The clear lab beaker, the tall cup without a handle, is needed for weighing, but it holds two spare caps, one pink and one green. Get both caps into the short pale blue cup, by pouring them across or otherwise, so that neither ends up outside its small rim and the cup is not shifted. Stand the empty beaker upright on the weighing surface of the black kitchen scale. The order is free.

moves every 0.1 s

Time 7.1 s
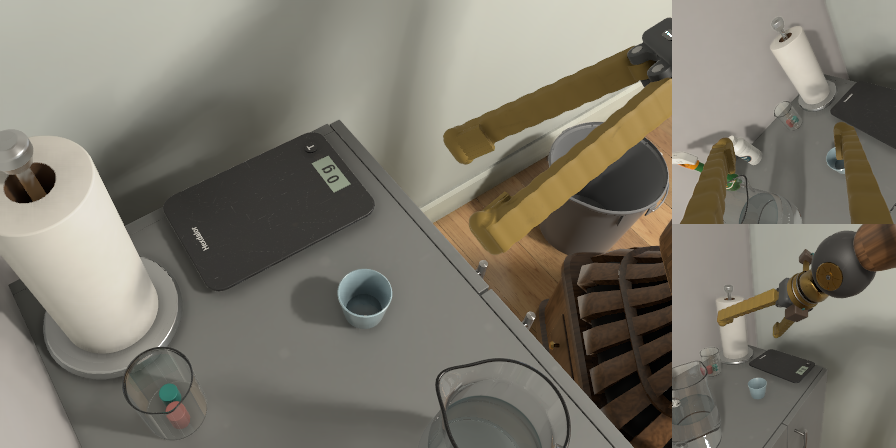C556 R525631345419554476500540592140

R480511493487511492500
R480511493487511492500
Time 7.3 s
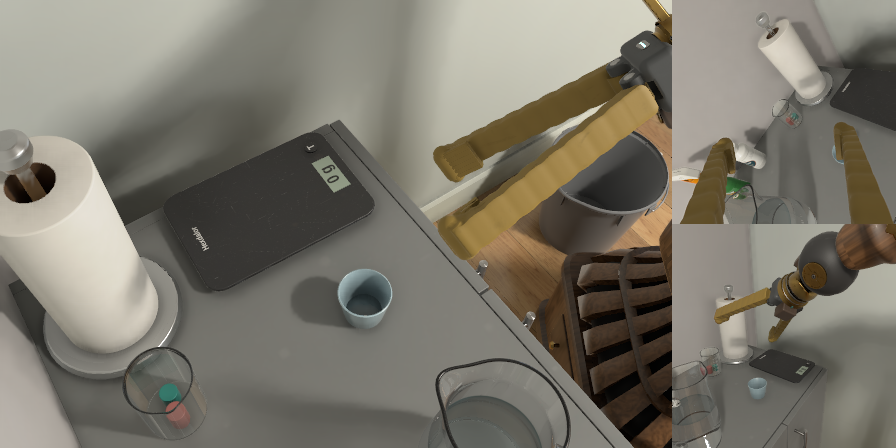C556 R520634343421558478512550586140

R479511493488512492500
R479511493488512493500
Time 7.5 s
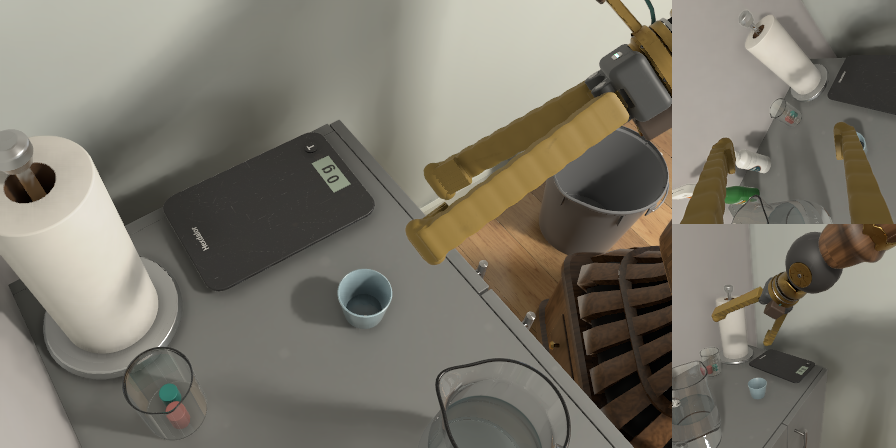C556 R515636341423561480523556579140

R479511493488512493500
R479510493488512493500
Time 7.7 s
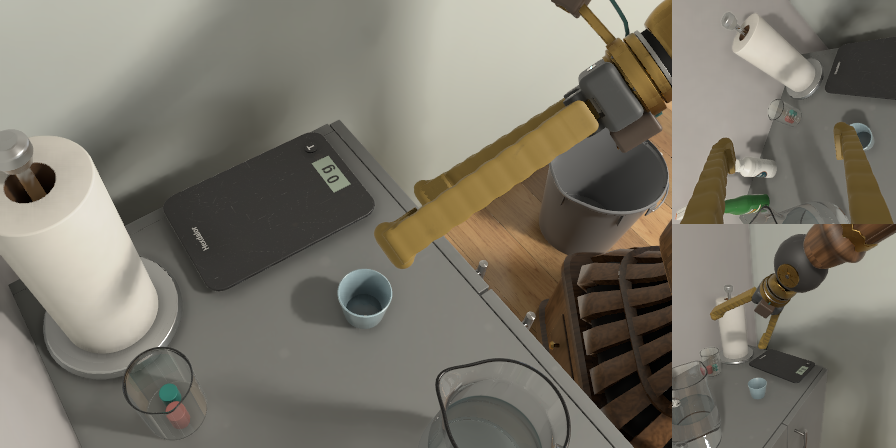C556 R511638340425563481533562571140

R479511493488512492500
R478511493488513493500
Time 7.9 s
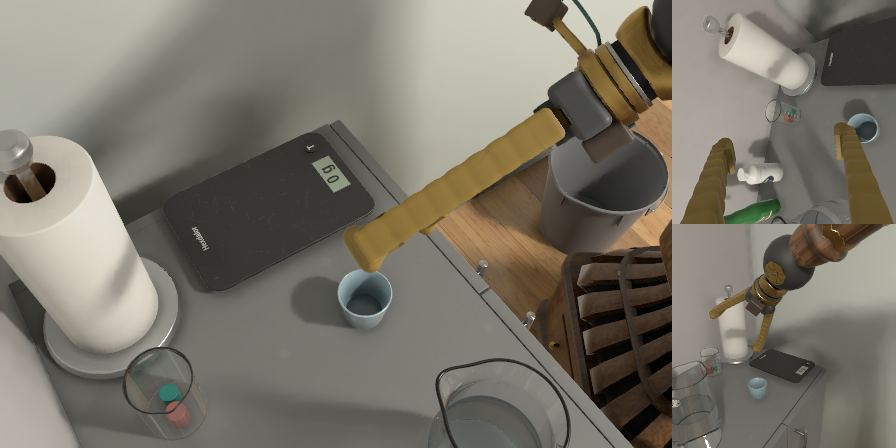C556 R507640339426565482541564565140

R479512493488513493500
R479511492488513493500
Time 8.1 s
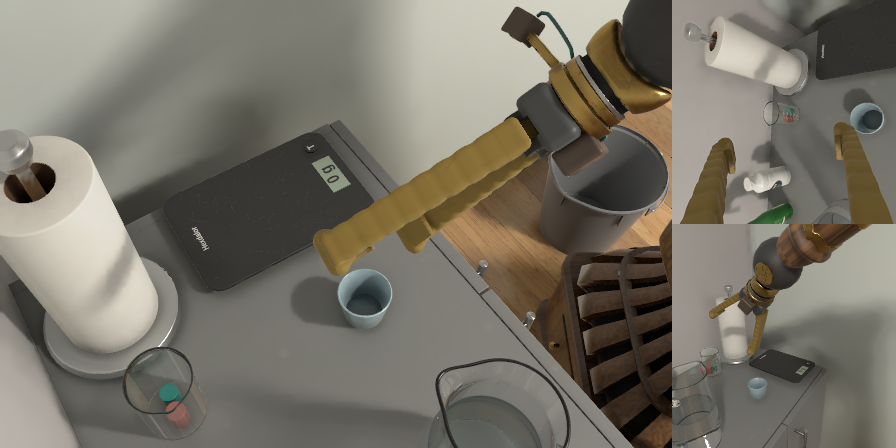C556 R502643337429568483553568551140

R479510493488513493500
R478511493489513494500
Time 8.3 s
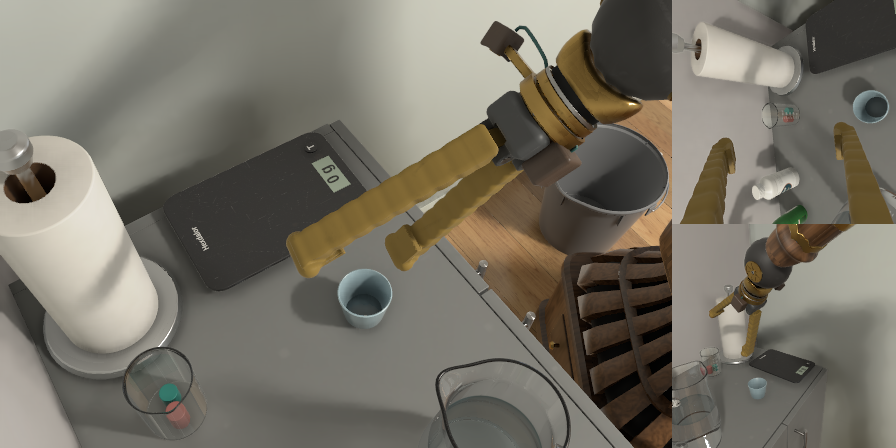C556 R497646335431571484561569540140

R478511493489514494500
R479511493489514494500
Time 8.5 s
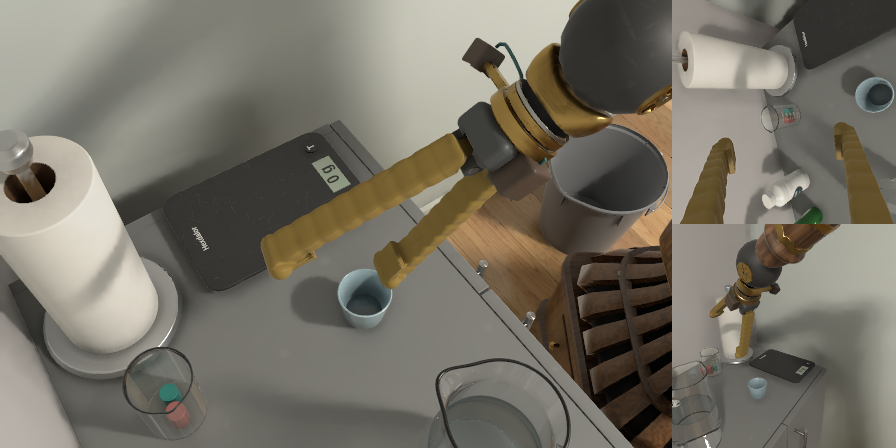C556 R492648333433573486568568527140

R480511493489514494500
R480511493489514494500
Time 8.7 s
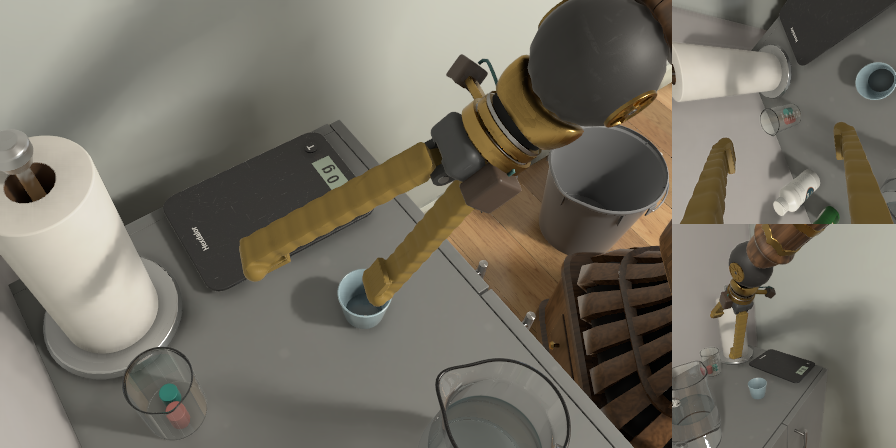C556 R489650332434574486572567518140

R480511493489514494500
R480511493490514495500
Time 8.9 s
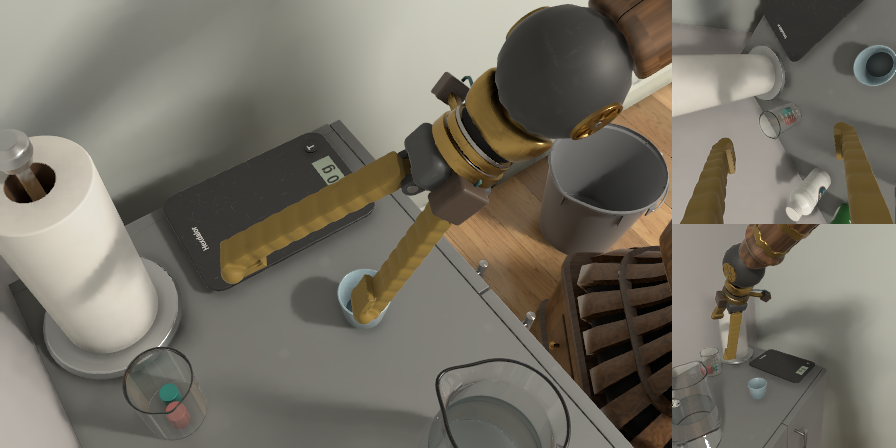C556 R484653330437577487577563501140

R480510493490515495500
R481512494490515494500
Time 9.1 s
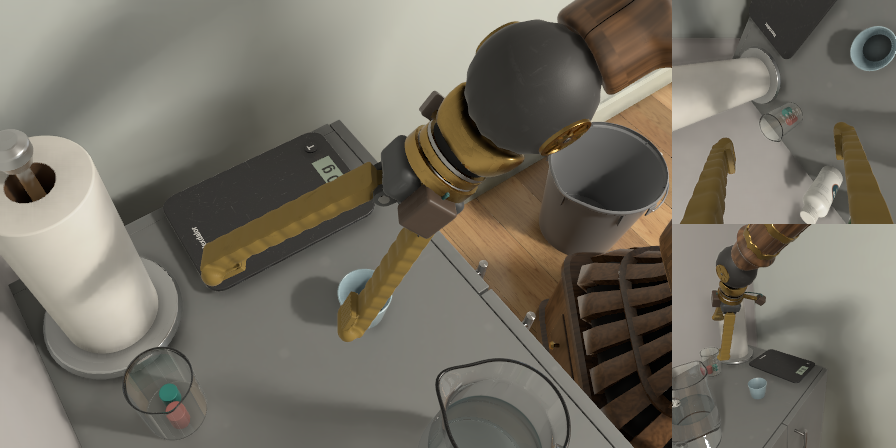C556 R480655329439579489579560487140

R481510494490515495500
R482511494490515495500
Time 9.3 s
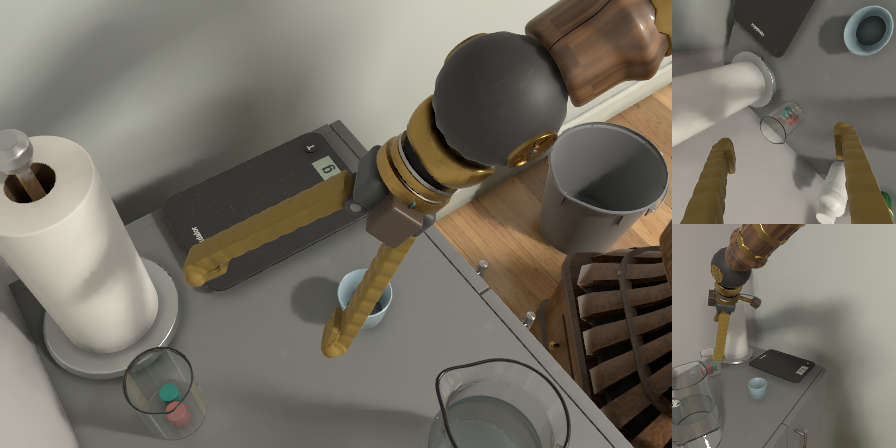C556 R476658327441580490580555474140

R483511494490515495500
R483511495490515495500
